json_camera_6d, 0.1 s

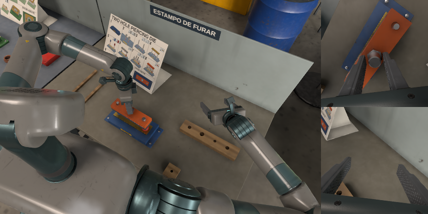R 241 -16 1023, -15 -35 92, 98 -16 10, 100. L -143 3 1067, 1 56 83, -13 -82 55, 37. Base. Camera 1051, -1 -56 -83
{"right": {"position": [0.241, -0.016, 1.023], "rotation": [-0.112, -0.923, -0.368, 0.983, -0.158, 0.096], "gripper": 0.100}, "left": {"position": [-0.143, 0.003, 1.067], "rotation": [-0.991, 0.114, -0.064, -0.131, -0.823, 0.553], "gripper": 0.037}, "base": [0.000, 0.000, 0.000]}

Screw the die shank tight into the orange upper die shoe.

{"right": {"position": [0.240, -0.016, 1.023], "rotation": [-0.113, -0.923, -0.368, 0.983, -0.158, 0.095], "gripper": 0.100}, "left": {"position": [-0.144, 0.002, 1.065], "rotation": [-0.991, 0.114, -0.064, -0.131, -0.823, 0.554], "gripper": 0.042}, "base": [0.000, 0.000, 0.000]}
